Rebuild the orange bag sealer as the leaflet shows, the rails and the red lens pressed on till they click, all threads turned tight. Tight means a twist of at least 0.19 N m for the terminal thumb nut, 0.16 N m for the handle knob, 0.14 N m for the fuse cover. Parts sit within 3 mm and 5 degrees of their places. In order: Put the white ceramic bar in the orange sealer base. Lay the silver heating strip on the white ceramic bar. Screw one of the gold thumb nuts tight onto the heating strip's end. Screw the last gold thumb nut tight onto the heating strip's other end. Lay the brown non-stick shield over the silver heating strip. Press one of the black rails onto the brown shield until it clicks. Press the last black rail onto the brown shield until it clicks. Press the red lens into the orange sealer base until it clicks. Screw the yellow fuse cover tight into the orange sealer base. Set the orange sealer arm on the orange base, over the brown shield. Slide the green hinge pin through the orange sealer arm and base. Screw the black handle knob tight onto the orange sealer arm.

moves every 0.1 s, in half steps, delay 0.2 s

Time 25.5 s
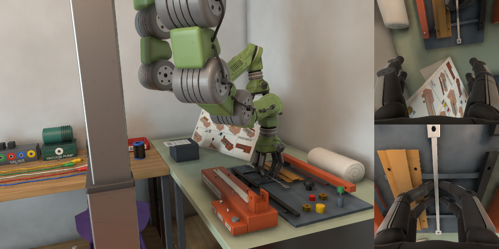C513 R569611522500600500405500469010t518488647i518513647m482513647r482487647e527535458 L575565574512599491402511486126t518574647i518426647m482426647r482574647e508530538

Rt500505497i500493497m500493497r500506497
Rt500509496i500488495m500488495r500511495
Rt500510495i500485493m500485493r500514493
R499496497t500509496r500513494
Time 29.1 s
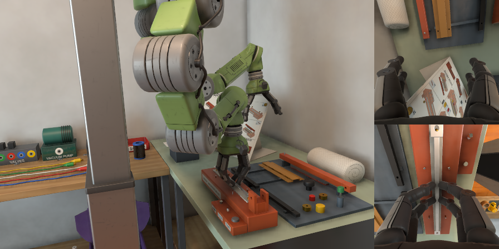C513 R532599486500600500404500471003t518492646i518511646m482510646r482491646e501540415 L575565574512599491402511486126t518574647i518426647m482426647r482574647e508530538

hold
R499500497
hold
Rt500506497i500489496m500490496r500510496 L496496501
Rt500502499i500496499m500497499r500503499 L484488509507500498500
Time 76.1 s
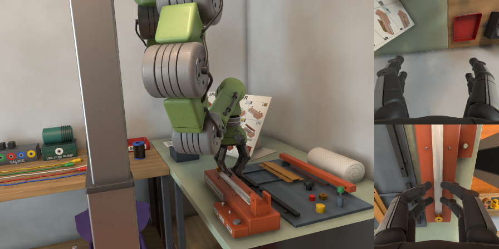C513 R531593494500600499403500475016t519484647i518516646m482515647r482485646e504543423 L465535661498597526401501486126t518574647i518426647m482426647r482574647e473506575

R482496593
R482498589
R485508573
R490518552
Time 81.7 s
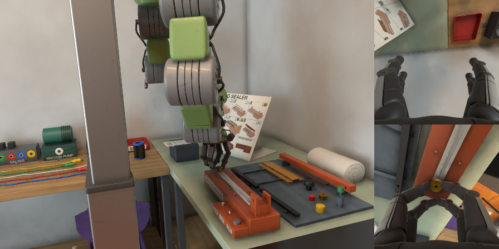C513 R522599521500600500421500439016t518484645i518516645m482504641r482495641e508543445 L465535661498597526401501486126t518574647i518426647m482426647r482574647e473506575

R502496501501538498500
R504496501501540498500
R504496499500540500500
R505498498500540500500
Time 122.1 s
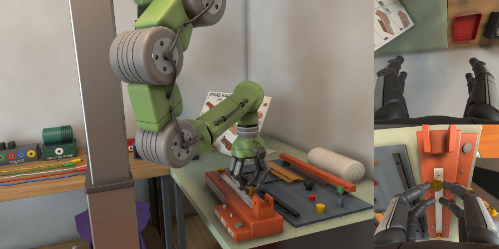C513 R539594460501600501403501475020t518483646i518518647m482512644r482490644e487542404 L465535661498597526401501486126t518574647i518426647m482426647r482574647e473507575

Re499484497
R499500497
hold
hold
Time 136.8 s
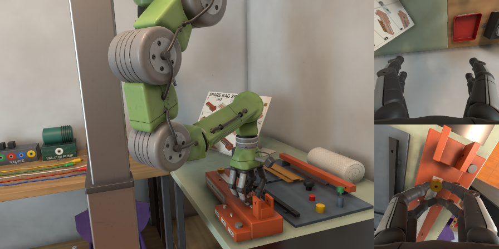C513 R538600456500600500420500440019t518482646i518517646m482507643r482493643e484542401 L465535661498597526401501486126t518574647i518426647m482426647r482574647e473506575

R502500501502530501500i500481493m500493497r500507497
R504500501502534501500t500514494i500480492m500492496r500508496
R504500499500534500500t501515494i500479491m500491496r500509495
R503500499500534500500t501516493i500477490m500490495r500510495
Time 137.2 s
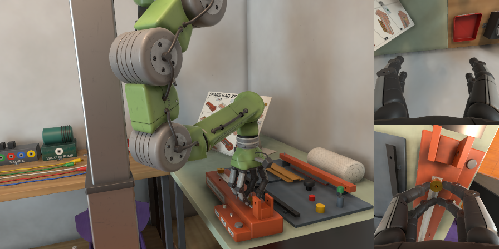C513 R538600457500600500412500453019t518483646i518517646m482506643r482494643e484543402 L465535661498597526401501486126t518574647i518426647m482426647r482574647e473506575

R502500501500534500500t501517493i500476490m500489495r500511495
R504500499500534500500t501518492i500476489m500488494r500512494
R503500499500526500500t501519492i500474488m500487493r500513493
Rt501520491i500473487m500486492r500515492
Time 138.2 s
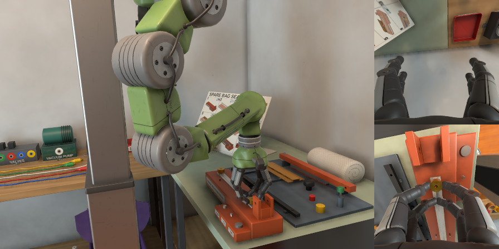C513 R539600457500600500401500485018t518483646i518516646m482505642r482495642e485544403 L465535661498597526401501486126t518574647i518426647m482426647r482574647e473506575

R503498499500520500500t501526487i499466481m500479487r500522487
R503500499500530500500i499465480m500478487r500523486
R503500497500532500500t501527486i499464479m500477486r500523485
R503498497500532500500t501528486i499463479m500476485r500524485
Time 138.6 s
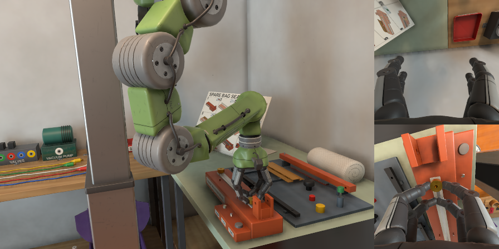C513 R540600457500600500400500494018t518483646i518516646m482505642r482495642e485544403 L465535661498597526401501486126t518574647i518426647m482426647r482574647e473506575

R503498497500532500500t501529485i499462478m500475484r500525484
R503498499502526501500t501529484i499461476m500474483r500526482
Rt500529484i499461476m500473482r500527482
R501498504501504498500t499529484i499460475r500528481
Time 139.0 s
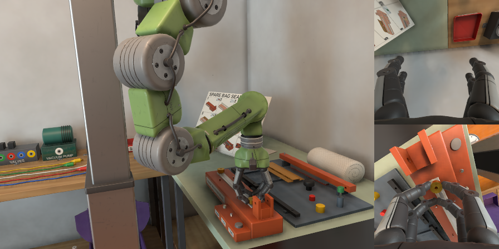C513 R541600456500600499401500514017t519484646i518516646m482505642r482495642e485545404 L465535661498597526401501486126t518574647i518426647m482426647r482574647e473506575

Rt499530483i499459474m500472480r500529480
Rt500531482i499458472m500471479r500530479
hold
Rt500532481i499457471m500469478r500531477
Rt500517492i500475488m500483490r500517490
Rt499500500i500499500m500499500r500501500
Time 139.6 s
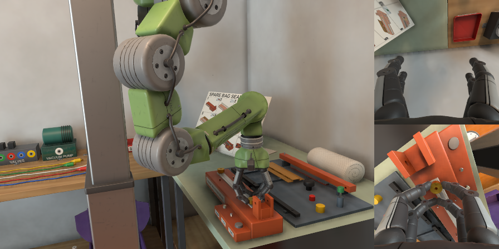C513 R541600456500600499402500520016t519484646i518515646m482505642r482495642e485545404 L465535661498597526401501486126t518574647i518426647m482426647r482574647e473506575

Rt500499500i500501500m500501500r500499500
Rt500499500i500501500m500501500r500499500
Rt500500499i500501499m500501499r500499499
Rt500499500i500501500m500502500r500498500
Rt499496500i500505500m500510502r500490502
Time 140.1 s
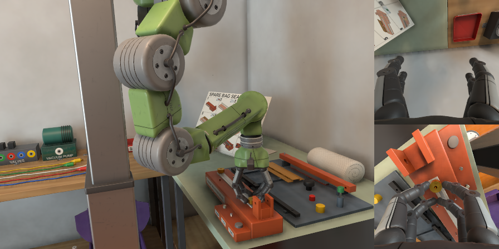C513 R541600457500600500402500520022t519481646i518518646m482507643r482493643e485545404 L465535661498597526401501486126t518574647i518426647m482426647r482574647e473506575

Rt499495500i500505500m500512503r500488503
Ri500503500m500511503r500489503
Rt500501500m500507502r500493502
R499500497500496500500t500502500
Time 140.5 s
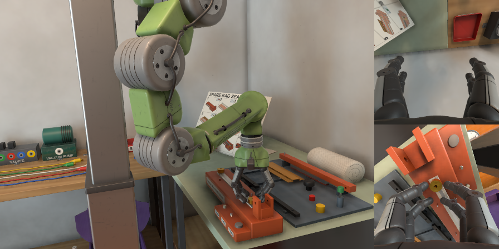C513 R541600457500600500402500520031t518476646i518523646m482517644r482483645e486545404 L465535661498597526401501486126t518574647i518426647m482426647r482574647e473506575

R499500497500490500500m500503501r500498501
R497500497500482500500
R495500496500474500500r500499500
R494500498500468500500
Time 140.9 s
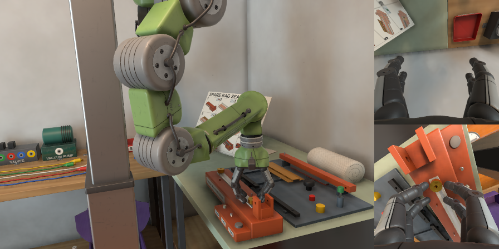C513 R541600457500600500401500515030t518477646i518523646m482522646r482478646e485545404 L465535661498597526401501486126t518574647i518426647m482426647r482574647e473506575

R494500498500466500500
R495500496500466500500
R495500496500466500500
R495500496500466500500
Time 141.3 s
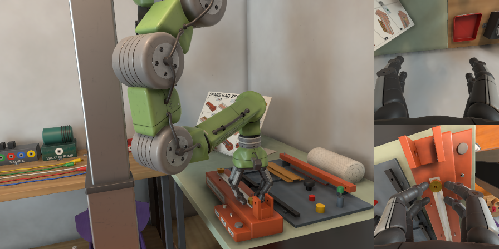C513 R540600457500600500400500491030t518477646i518523646m482523646r482477646e485544403 L465535661498597526401501486126t518574647i518426647m482426647r482574647e473506575

R495500496500466500500
R494500498502466501500
R494498498502468501500
R497498497500474500500
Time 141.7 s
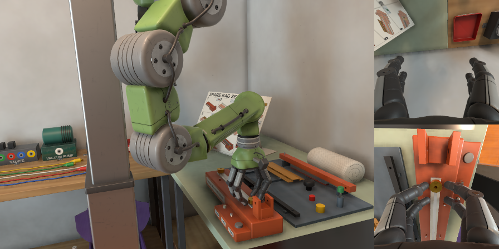C513 R539600456500600500406500465030t518477646i518523646m482523646r482477646e484543402 L465535661498597526401501486126t518574647i518426647m482426647r482574647e473506575

R499500497500484500500
R499500497500492500500
R499500497500494500500
hold
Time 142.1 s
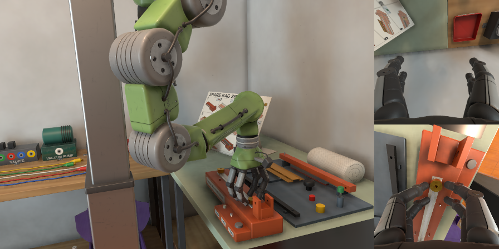C513 R538599456500600500414500450030t518477646i518523646m482523646r482477646e484543402 L465535661498597526401501486126t518574647i518426647m482426647r482574647e473506575

hold
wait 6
Rt500505500i500495500m500495500r500505500
R499500497t500510500i500490500m500489500r500511500
Ri500492500m500492500r500508500
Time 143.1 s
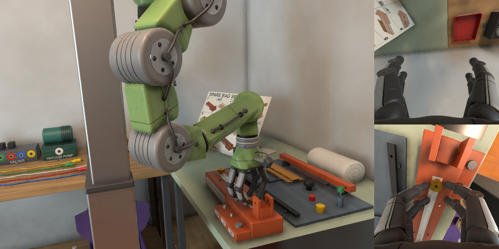C513 R538599456500600500415500448030t518477646i518523646m482523646r482477646e484543401 L465535661498597526401501486126t518574647i518426647m482426647r482574647e473506575

Rt500509496i500487495m500487495r500512495
Rt500522488i500469482m500472483r500528483
Rt500533478i500455467m500461470r500539470
Rt500534479m500468476r500532476
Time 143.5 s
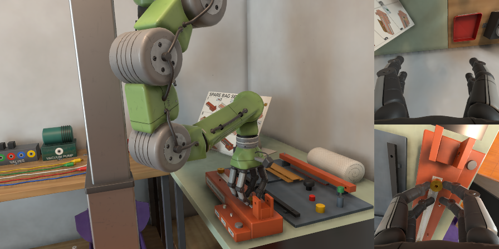C513 R538599456500600500415500448020t518482647i518518647m482512645r482488645e484543401 L465535661498597526401501486126t518574647i518426647m482426647r482574647e473506575

Rt500536479i500454468m500467476r500533476
Rt500535479
hold
R499498497500506500500
R501498498500518500500
R503498499500526500500
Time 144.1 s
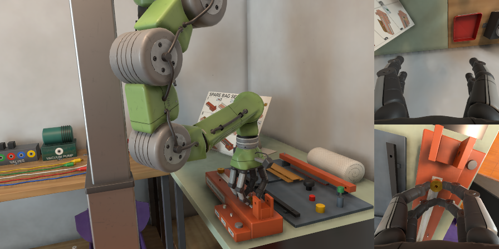C513 R538600456500600500414500448017t519483645i518516645m482505641r482495641e484543401 L465535661498597526401501486126t518574647i518426647m482426647r482574647e473506575

R503498499500528500500
R503498499500528500500
R503498499500530500500
R503498499500524500500
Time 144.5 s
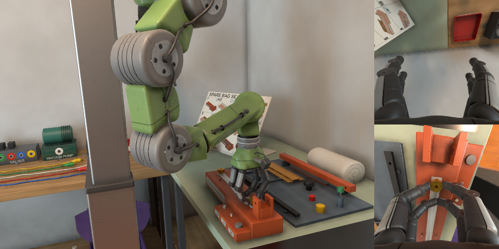C513 R539600457500600500407500463016t518484645i518516645m482505641r482495641e484543402 L465535661498597526401501486126t518574647i518426647m482426647r482574647e473506575

hold
hold
hold
hold
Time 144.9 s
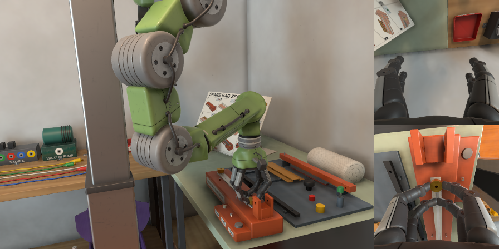C513 R539600457500600500403500478016t517484645i518516645m482505641r482495641e485544403 L465535661498597526401501486126t518574647i518426647m482426647r482574647e473506575

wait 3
R499498497500510500500
R501498498500520500500
R501498498500524500500
R501498498500522500500
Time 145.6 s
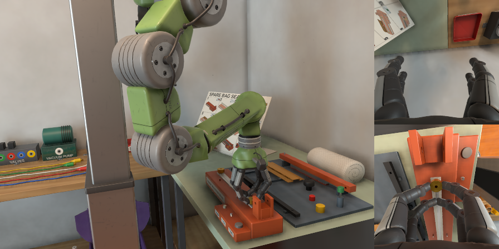C513 R539600457500600500402500482016t517484645i518516645m482505641r482495641e485544403 L465535661498597526401501486126t518574647i518426647m482426647r482574647e473506575

R501498498500514500500
hold
hold
Rt501519492i499474488m500481490r500518490
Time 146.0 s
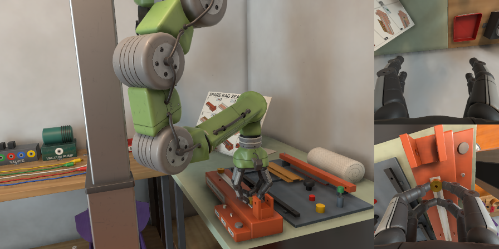C513 R540600457500600500400500493016t517484645i518516645m482505641r482495641e485545403 L465535661498597526401501486126t518574647i518426647m482426647r482574647e473506575

Rt500501500i500499500m500499500r500501500
Rt500499500i500501500m500501500r500499500
Rt500499499
Rt500499499i500501499m500501499r500499499
Rt500499500i500502500m500502500r500498500
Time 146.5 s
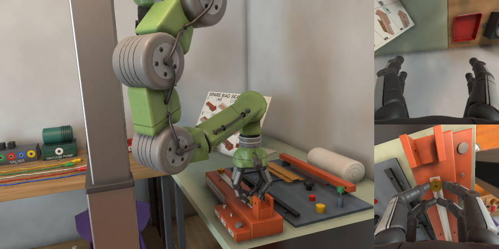C513 R540599457500600500400500493020t516481646i518517646m482506642r482493642e485545403 L465535661498597526401501486126t518574647i518426647m482426647r482574647e473506575

Rt500497500i500504500m500503500r500497500
Ri500503500m500502500r500498500
Rt501499500m500505501r500495501
Ri500502500m500509503r500491503
R501488498t501500501i500502501m500510504r500490504
R501470498t501499501m500509503r500491503
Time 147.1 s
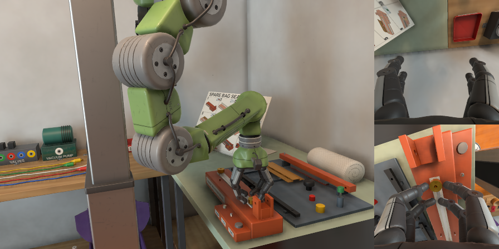C513 R540600457500600500400500494028t517478646i518521646m482510642r482490642e485545403 L465535661498597526401501486126t518574647i518426647m482426647r482574647e473506575

R503462503m500506502r500494502
R505464510
R505474510r500498501
Rm500501500
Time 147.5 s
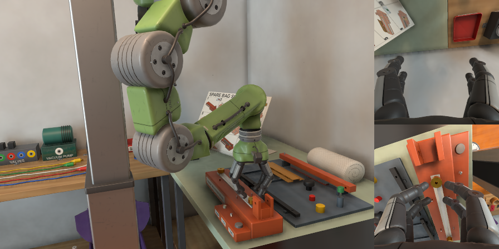C513 R540594457500600500400500494030t518477647i518523646m482521646r482479646e486544404 L465535661498597526401501486126t518574647i518426647m482426647r482574647e473506575

R502498501
hold
hold
hold
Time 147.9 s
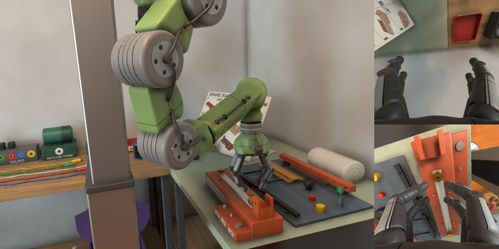C513 R541591459500600500400500494031t518477647i518523646m482523646r482477647e488543405 L465535661498597526401501486126t518574647i518426647m482426647r482574647e473506575

R499500497
R499502497
hold
R501500498
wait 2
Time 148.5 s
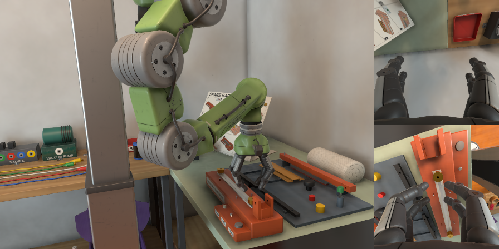C513 R541591459500600500400500494031t518477647i518523646m482523646r482477647e488543405 L465535661498597526401501486126t518574647i518426647m482426647r482574647e473506575

Rt500499500i500501500m500501500r500499500
Rt500492502i500508502m500508502r500492502
Rt500476504i500524504m500524504r500476504
Rt500465502i500539502m500539502r500461502
Rt500462498i500540498m500541498r500460498
Ri500528496m500528496r500472496
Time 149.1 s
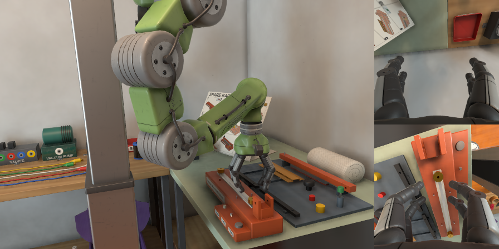C513 R541591459500600500400500494063t518460650i518539650m482539650r482461650e488543405 L465535661498597526401501486126t518574647i518426647m482426647r482574647e473506575

Rt500485497
hold
hold
R506500508503498497500t501506500i500497500m500498500r500502500
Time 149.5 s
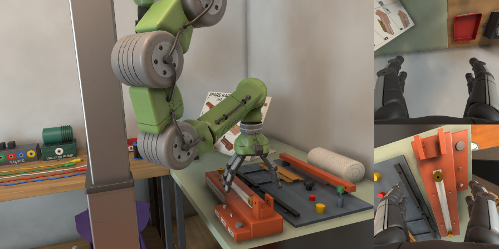C513 R541591459500600500400500494126t518427647i518573647m482573647r482427647e488543405 L465535661498597526401501486126t518574647i518426647m482426647r482574647e473506575

R512500521507496492500t501513500i500492500m500492500r500508500
R520502533512496489500t500512500i500489500m500489500r500511500
R527502543515496486500t500509499i500490499m500489499r500510499
R529504550518494485500t500506499i500490499m500490499r500510499
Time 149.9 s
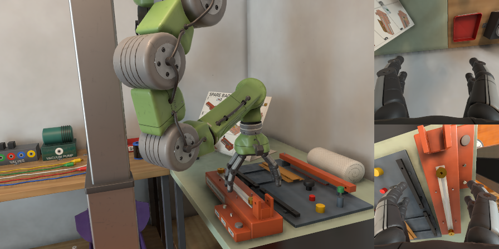C513 R543591463504600504400504492116t519435647i518568647m482568647r482432648e488544406 L465535661498597526401501486126t518574647i518426647m482426647r482574647e473506575

R531502555519494483500t500504500i500490500m500489500r500510500
R534502561519494483500t500504500i500488500m500488500r500511500
R537504564515494486500t500506500i500488500m500488499r500512500
R537504564512494491500t500507500i500489496m500488495r500511497
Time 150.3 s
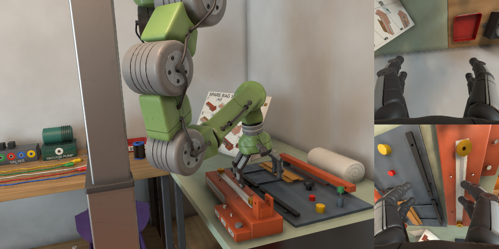C513 R550592475514598516402516489095t519443647i518554647m482554647r482445647e491547407 L465535661498597526401501486126t518574647i518426647m482426647r482574647e473506575

R537502564506494494500t500508500i500488490m500487488r500511491
R539502564503494497500t500508499i500487485m500487486r500513485
R539502564501494498500t500509495i500489488m500489489r500511487
R539502564501492498500t500509491i500490493m500491495r500511492
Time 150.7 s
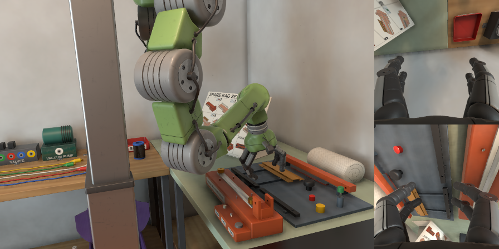C513 R559593490519595524404523486069t519452647i518537640m482536638r482461641e498550415 L465535661498597526401501486126t518574647i518426647m482426647r482574647e473506575

R537504564501492498500t500509489i500497498m500498499r500503498
R537506564497494501500t500511489i500496500m500497500r500504500
R537508564492494504500t500509493r500503500
R537512564487494508500t500508496
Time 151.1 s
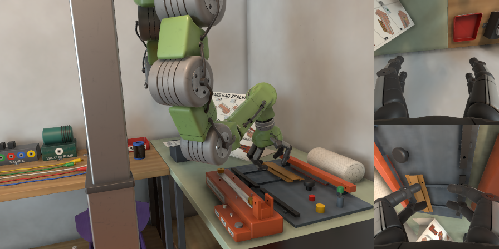C513 R567594505518595524405523481046t519465636i518527631m482527631r482472631e509550428 L465535661498597526401501486126t518574647i518426647m482426647r482574647e473506575

R537516564483494511500t500499501i500494498m500494498r500506498
R537518564481494512500t500503500i500499500m500499500r500501500
R536520561480494514500t500505498i500494498m500494498r500506498
R530518553483494513500t500503499i500502501m500502501r500498501
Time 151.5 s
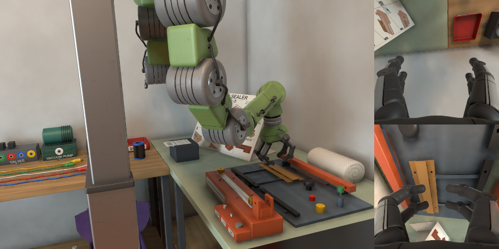C513 R575597518512598515404515475035t519473631i518524630m482524630r482476630e522545446 L465535661498597526401501486126t518574647i518426647m482426647r482574647e473506575

R523518542488496509500
R514518522494498504500
R502516505
R499512497500500500500
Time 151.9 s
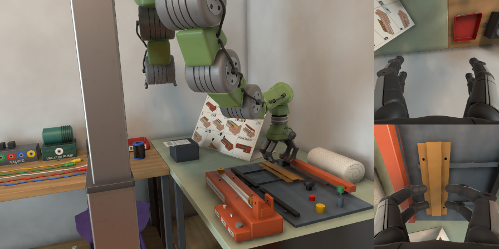C513 R582603531501600501405501469032t518476630i518523631m482524630r482476630e536533466 L465535662498597526401501486126t518574647i518426647m482426647r482574647e473507575

R499506497
hold
hold
hold
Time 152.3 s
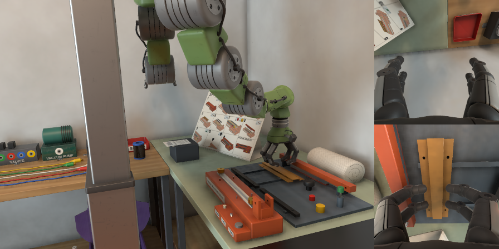C513 R582605531501600500405501469033t518476631i518524631m482524631r482476631e537531468 L465535661498597526401501486126t518574647i518426647m482426647r482574647e472506575

hold
hold
hold
hold
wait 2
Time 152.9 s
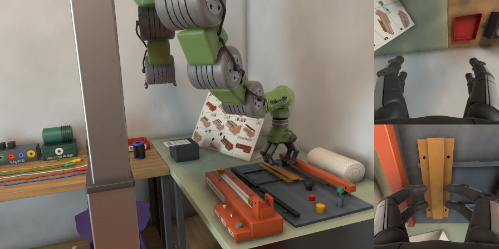C513 R582605531501600500405501469033t518476631i518524631m482524631r482476631e537531468 L465535661498597526401501486126t518574647i518426647m482426647r482574647e472506575

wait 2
R496508499
R496518501
R496522499
R498520499
R499520497
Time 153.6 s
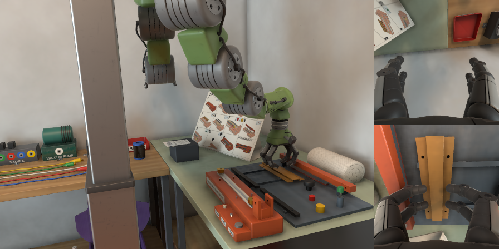C513 R582608531501600500405501469033t518476631i518524631m482524631r482476631e538531469 L465535661498597526401501486126t518574647i518426647m482426647r482574647e473506575

R499516497
hold
R499500497
hold
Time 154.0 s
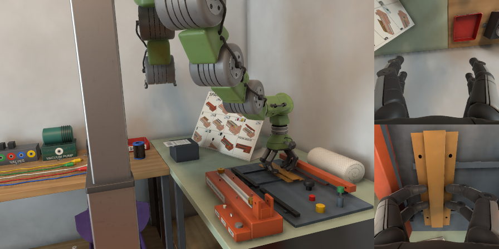C513 R582612531501600500405501469033t518476631i518524631m482524631r482476631e538531470 L465535661498597526401501486126t518574647i518426647m482426647r482574647e473506575

hold
Rt500503500i500497500m500497500r500503500
Rt500505500i500495500m500495500r500505500
Ri500495500m500495500r500505500
Rt500503500i500495500m500495500r500505500
Rt500499499i500497499m500498499r500502499
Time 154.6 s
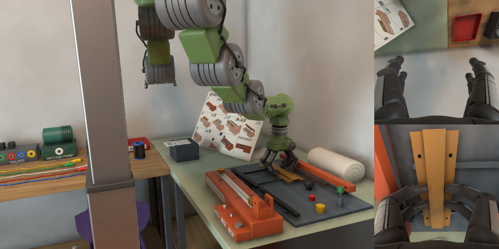C513 R582613531501600500405501469028t518478631i518522631m482522631r482478631e538531470 L465535661498597526401501486126t518574647i518426647m482426647r482574647e473506575

Rt500502498i500494497m500494497r500506497
Rt500505497i500490495m500490495r500510495
Rr500510495
R497498497t500503499i500495498m500495498r500506498
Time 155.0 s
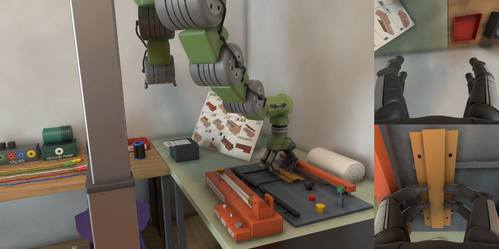C513 R582613531501600501405501469025t518479630i518520631m482520631r482480631e538531470 L465535661498597526401501486126t518574647i518426647m482426647r482574647e473506575

R497484497m500494497r500507497
R496470494i500494497
R485466482t500504498m500493497r500508496
R470470464i500493497r500509496
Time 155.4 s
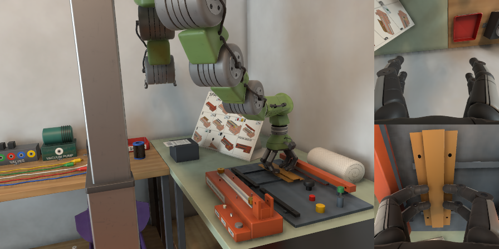C513 R582611531501600500405501469024t518479630i518519630m482519630r482480630e538531469 L465535661498597526401501486126t518574647i518426647m482426647r482574647e473506575

R453472446501502498500t500505497i500492496m500492496r500510495
R440472435503504497500
R434474428
R434474428501502498500
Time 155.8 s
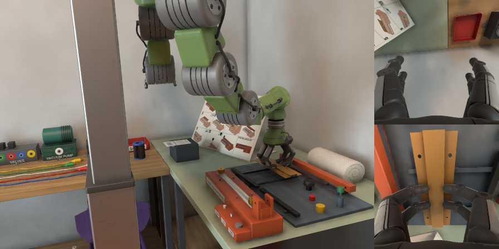C513 R578605527501600501405501470023t518480630i518519630m482519630r482480630e531538460 L465535662498597526401501486126t518574647i518426647m482426647r482574647e472506575

R433476430500504500500
R431480429
R429482431499502502500
R429482431499502504500
